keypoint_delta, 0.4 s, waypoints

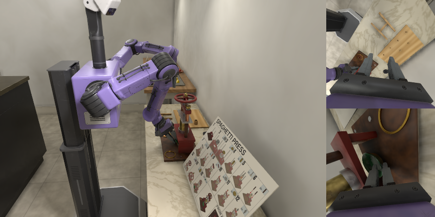R 78 630 970, 64 77 1, -77 64 1, 16. L 52 411 1254, 0 100 0, 81 0 58, 44. Base. Camera 673, 1 41 91, 100 -1 0

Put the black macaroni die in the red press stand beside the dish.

R482485500 L523512485504499496504499496
